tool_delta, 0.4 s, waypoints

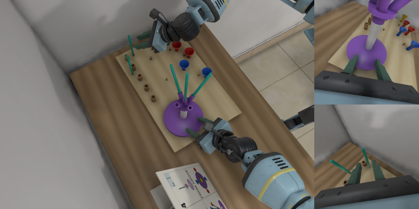R -114 857 616, -81 57 16, 19 0 98, 31. L 81 924 306, -55 62 56, 72 0 69, 49. Base. Camera 973, -5 92 39, 100 6 0

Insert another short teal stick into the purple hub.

R498500552500500500500 L487501509500497500501 B500500500
